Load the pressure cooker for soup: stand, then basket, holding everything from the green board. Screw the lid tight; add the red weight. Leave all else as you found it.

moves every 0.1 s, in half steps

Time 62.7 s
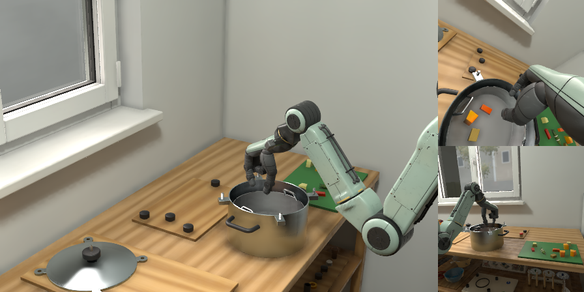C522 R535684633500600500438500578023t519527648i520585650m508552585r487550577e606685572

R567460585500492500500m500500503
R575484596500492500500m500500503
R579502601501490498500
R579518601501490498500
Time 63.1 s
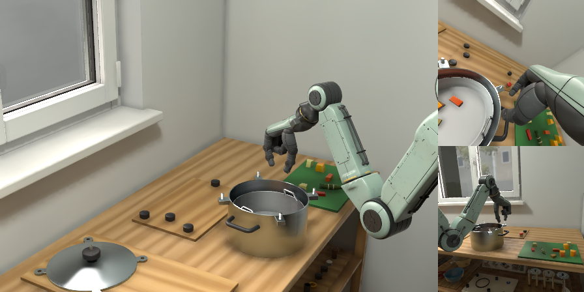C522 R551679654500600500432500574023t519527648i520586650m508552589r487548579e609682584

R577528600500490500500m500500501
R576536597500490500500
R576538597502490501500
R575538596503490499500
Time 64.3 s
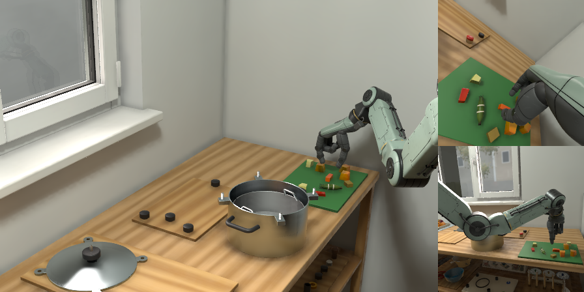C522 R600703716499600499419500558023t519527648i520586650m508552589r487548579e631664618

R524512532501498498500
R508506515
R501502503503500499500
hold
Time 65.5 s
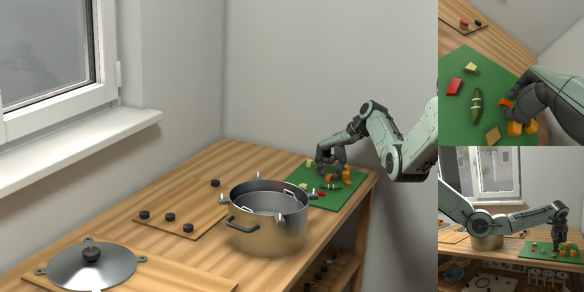C522 R599716719500600499420501560014t520532648i521578650m508552589r487548579e630663620

R501512498t500503500i500495500
Rt500504500i500494500
Rt500504500i501495500
Rt500504500i501494500
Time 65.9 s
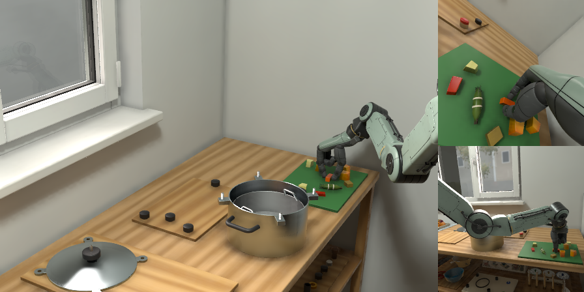C522 R599717719500600500420500560007t520536648i521571650m508552589r487548579e630663619

R500500500t500504500i501494500
Rt500504500i501494500
Rt500501500i500497499
Rt500505498i501494497m500500498r500500499
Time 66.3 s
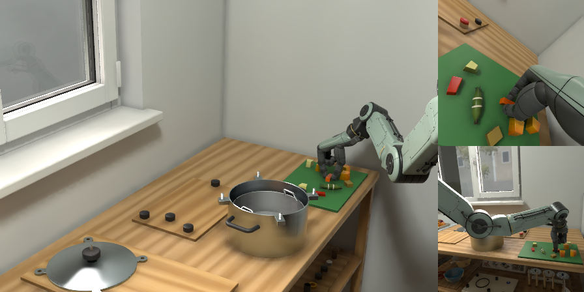C522 R599716719500600500420500560004t520537649i522568651m508552589r487548579e630663619

Rt500509497i501491496m500499496r500500496
Rt501511497
Ri501491497m500500496r500500496
Rm500500496r500500497
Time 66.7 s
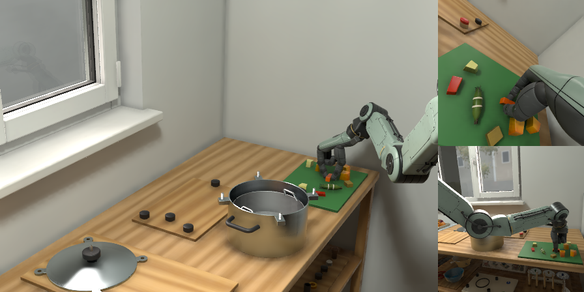C522 R599717719500600500420500560003t520538648i522568650m508552584r487548575e630663619

Rm500500496r500500497
R498496499m500500496r500501497
R497478496
R496456491502498501500m500500496r500501497
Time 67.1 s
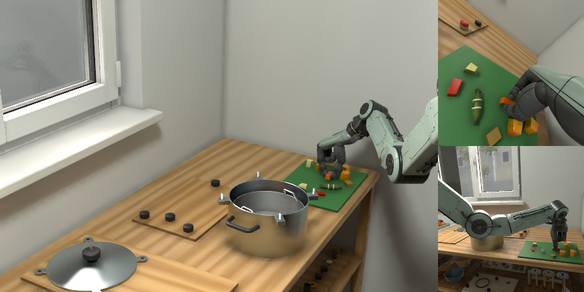C522 R599713719500600500420500560003t520538648i522568650m508552580r487549571e630663619

R487438473505496503500
R478430455507494504500m500501497r500501497
R471432443509492505500
R463440432509490505500
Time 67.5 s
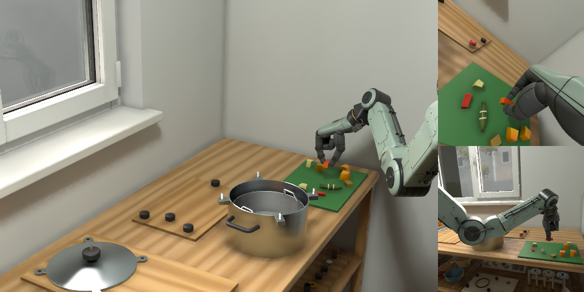C522 R594698708497600507417493556003t520538648i522568650m508553577r487550568e629669612

R458448423509490505500m500501499r500502499
R451452410512488504500
R446454399512486504500
R442456392510484503500
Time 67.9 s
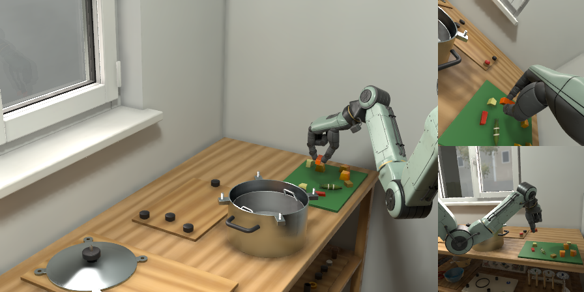C522 R583688688493598516413486547004t520538648i522568650m508554576r487552567e627678598

R441460391506482501500
R441466391504482502500
R441470391500482500500
R439474391497484496500
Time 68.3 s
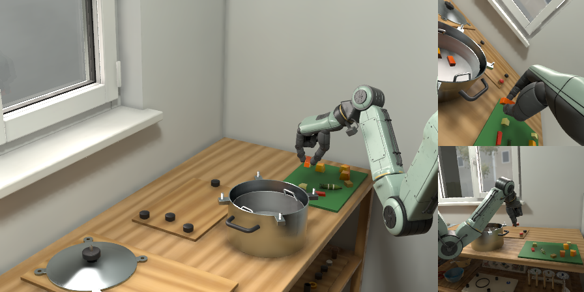C522 R570680665491598519407485535004t520538648i522568650m508554576r487552567e623684586

R437482390496484496500
R437494390492484494500
R437508394488484494500
R442530401486484493500
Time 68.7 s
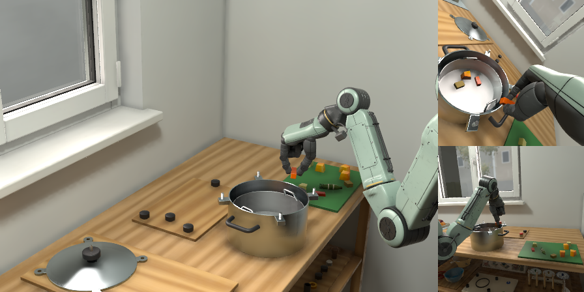C522 R557680641494599513404491525004t520538648i522568650m508554576r487552567e619686578

R449550414486486493500
R460574433485488495500
R472592454485490495500
R484600474488492496500
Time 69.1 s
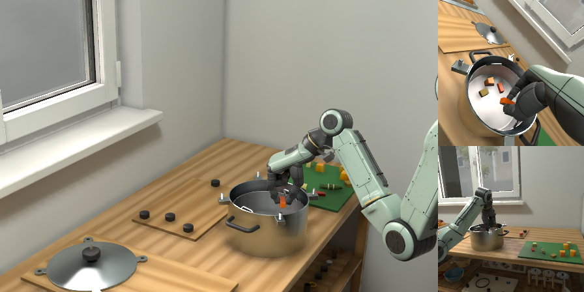C522 R549697627499600502401499517003t520538648i522568650m508554576r487552567e620688568

R492594489492496498500
R497568496496498498500
R500542500
hold
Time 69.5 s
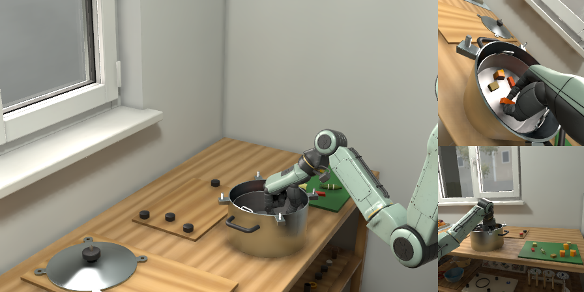C522 R549710626501600500401501515004t520538648i522568650m508554576r487552567e623690563

R502504501
R500500500
hold
Rt501507498i501493498
R500502500t500502499i500498499
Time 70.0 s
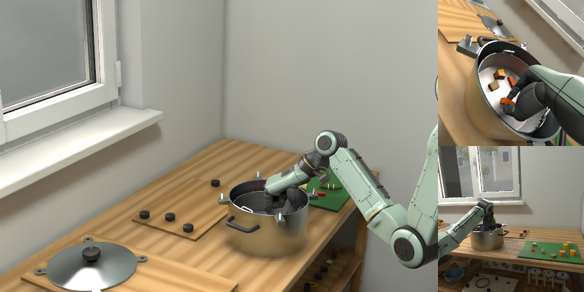C522 R549710626500600500401500515004t520538648i522568650m508554576r487552567e623690563

Rt500499500i500501500
hold
Rt500499500i500501500
Rt500499500
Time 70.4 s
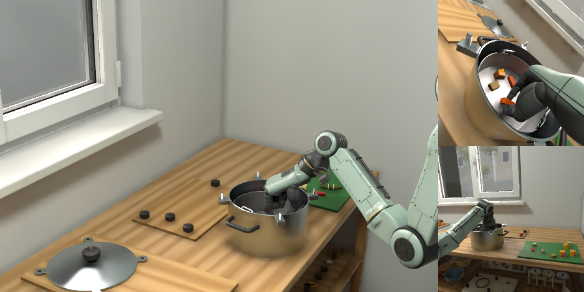C522 R549711626500600500401500515006t519537648i522569650m508554576r487552567e624690563

R500494500t500497500i499503500
R500476500t500494500i499509500m500499503r500498503
R500452500t500491500i498513500m500497505r500497507
R502420501504500502500t500489500i498514500m500499509r500497508
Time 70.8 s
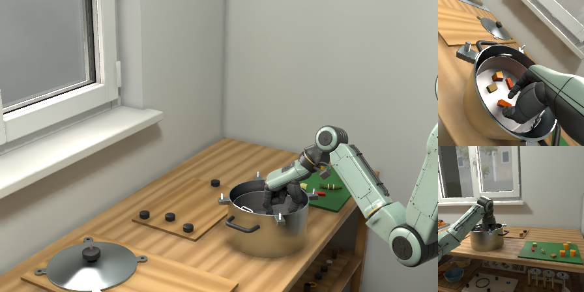C522 R549705626500600500401500515015t519531648i521577650m508552579r487550571e622689565

R503398504507502504500t500489500i499512500m500501506r500498507
R512400515509502505500t500489500i499511500m500500504r500500505
R526414533512502504500t500490500i500510500m500500503r500500504
R545436561512502504500t500494500m499500505
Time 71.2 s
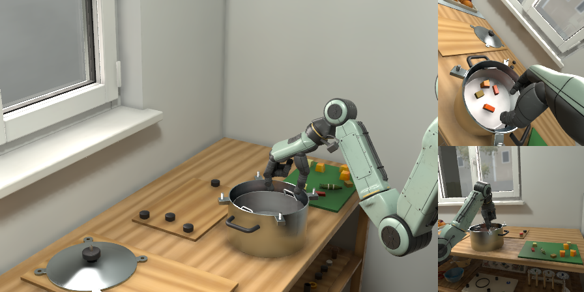C522 R551684630497600508402495517036t519517648i519593650m508552586r487549578e618687573

R560456584511504505500t500498500
R570480596511504505500t500501500
R574498602510504503500
R574508602508504502500
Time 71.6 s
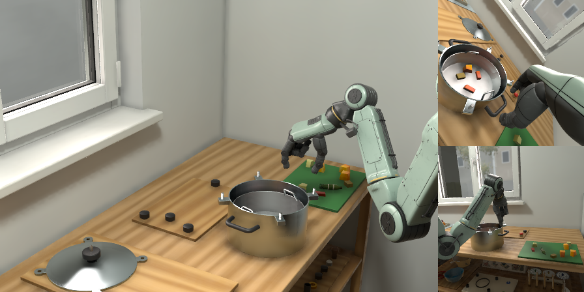C522 R566679651493599516402490519039t519516648i520596650m507553590r487548580e621685583

R574510602507504504500
R573512604504506502500
R573512604
R573510604499504497500
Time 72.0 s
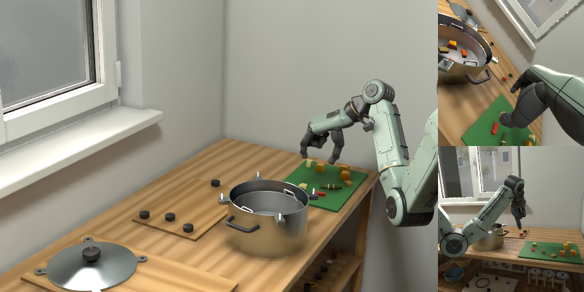C522 R582681674492598518403488521039t519516648i520596650m507553590r487548580e627680595

R572510606495506497500
R571510603493506496500
R568510600491504495500
R561512592491504495500
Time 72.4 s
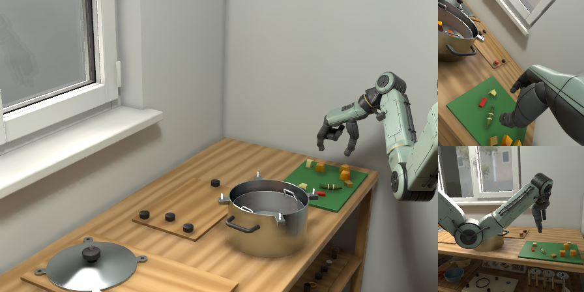C522 R598684697494599512404491525039t519516648i520596650m507553590r487548580e633670612

R552514583492504494500
R548518574492504494500
R542526564494504495500
R535536556496502496500
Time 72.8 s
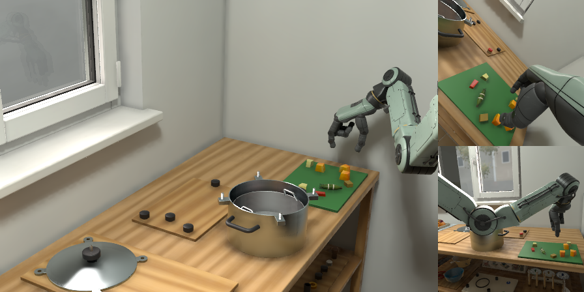C522 R610688713498600504404496528039t519516648i520596650m507553590r487548580e637657625

R530544551495502497500
R524556541495502497500
R517566529497502496500
R508554515
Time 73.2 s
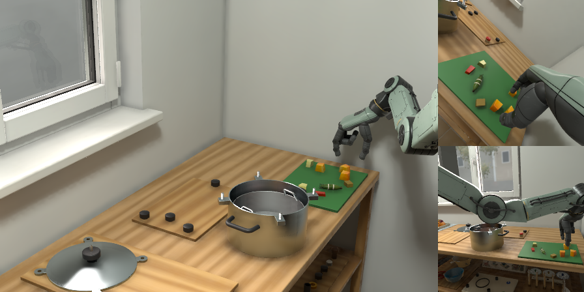C522 R616700722499600500404499529039t519516648i520596650m507553590r487548580e640647633

R502536505
R497518501501500498500
hold
hold
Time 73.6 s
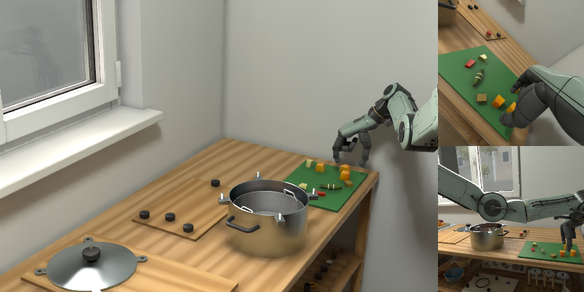C522 R616705723500600500404500529039t519516648i520596650m507553590r487548580e640646633

hold
hold
R487522491500504500500t500502500i500498500
R476546486500506500500t500505500i500495500
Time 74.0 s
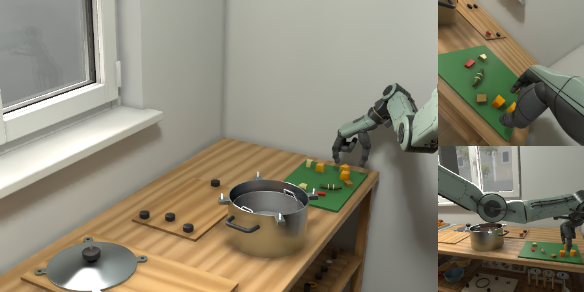C522 R615706722500600500405500531039t519517648i520596650m507553590r487548580e639648632

R479552489500506500500
R489544495500504500500t500504500i500495500
R496528498t500504500i500495500
R500512500i500495500
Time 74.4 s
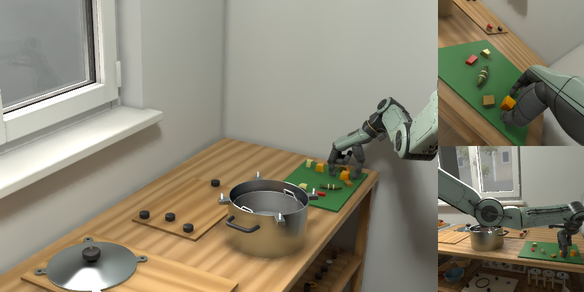C522 R612716720500600499406500533031t519522648i520590650m507553590r487548580e638651630

Rt501503500i500495500
Rt500503500i500495500
R500500500t500504500i500495500
Ri500494500
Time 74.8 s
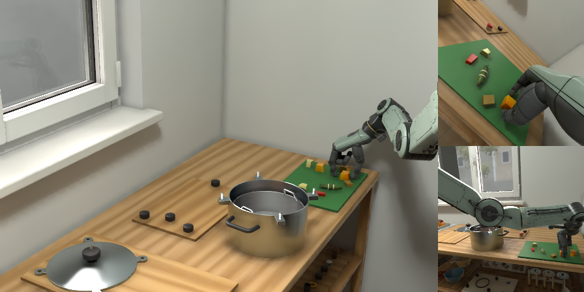C522 R612716720500600500406500533024t519526648i520584650m508553590r487548580e638651630

Rt500504500i500494500
Rt500504500i500494500
Rt500504500i501494500
Rt500504500i501494500
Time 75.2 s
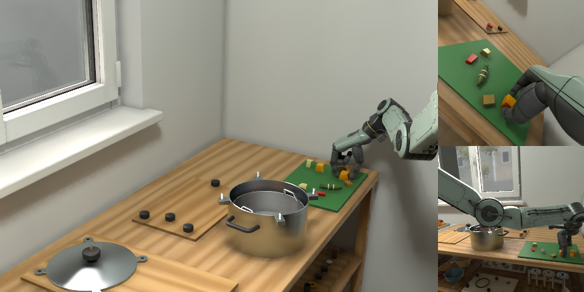C522 R612716720500600500406500533016t519530649i521578650m508553590r487548580e638651630

Rt500499500i500498500
Rt500503499i500495498m500500499r500500499
Rt501508498i501492497m500500496r500500497
Rt501511498i501491497r500500496
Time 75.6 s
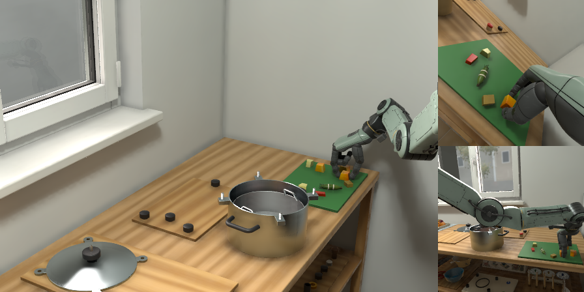C522 R612716721500600500406500533015t519530648i521575650m508553588r487548579e638651630

R499496497t501511498m500500496
R492480489500502500500i501492498m500500496r500500497
R483464480500504500500r500500497
R472462466500504500500m500500496r500500497
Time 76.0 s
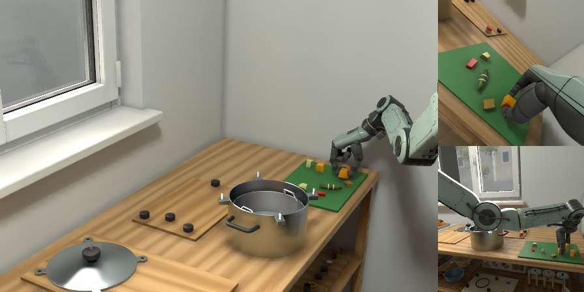C522 R611712718500600500406500535014t519531648i521575650m508553583r487548574e637655627

R464464455500506500500i501491498m500500496r500501497
R460468451500506500500r500501497
R454466445500506500500m500500497r500501497
R448466438497508501500m500500497r500501497
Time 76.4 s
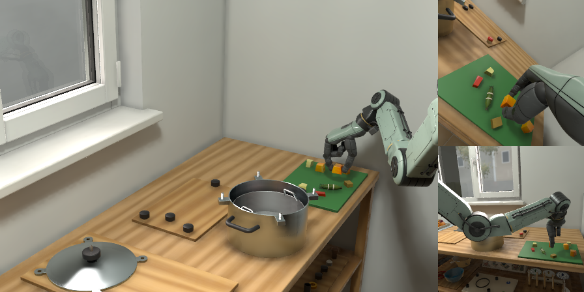C522 R602704708500600501408500539014t519531648i521575650m508553579r487550570e633666616

R445464432497510501500
R439462426498514499500m500501498r500501498
R433460419498514499500
R427458414497516501500
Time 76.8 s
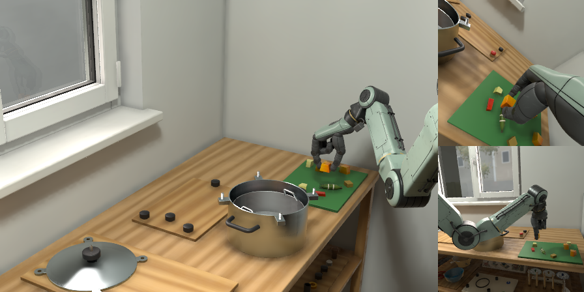C522 R589696691500600501412500548014t519531648i521575650m508554576r487551568e627675604

R424456407499518502500
R423456405500518500500
R421458404498520499500
R419460403497520501500
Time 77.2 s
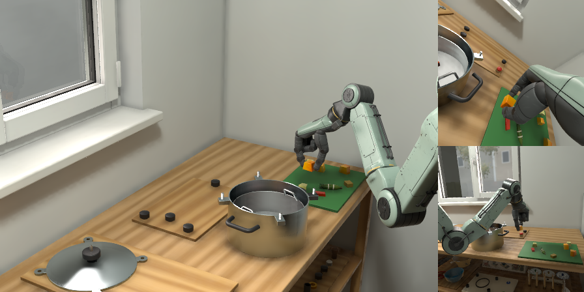C522 R572686670500600501421500561014t519531648i521575650m508554576r487551567e620681591

R419466403497518501500
R419476403497518501500
R421486404497518501500
R424504407500516500500
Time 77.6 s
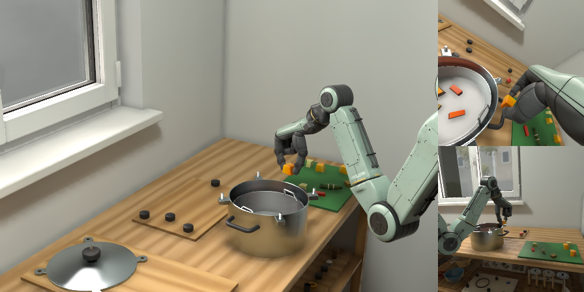C522 R554680649500600500430500572014t519531648i521575650m508554576r487551567e612684580

R429528415500514500500
R440554429497512501500
R456580446497510501500
R473596464500508500500
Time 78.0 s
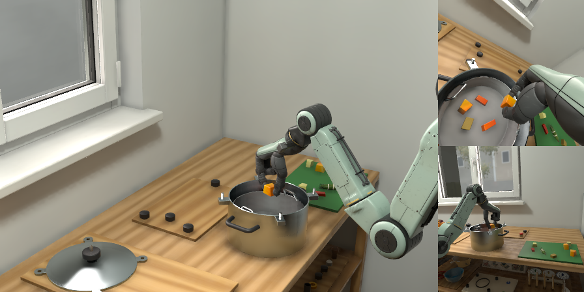C522 R541692633501600500438500579014t519531648i521575650m508554576r487551567e613688567

R487600482500508500500
R495582493
R498554499
R502528501501500503500
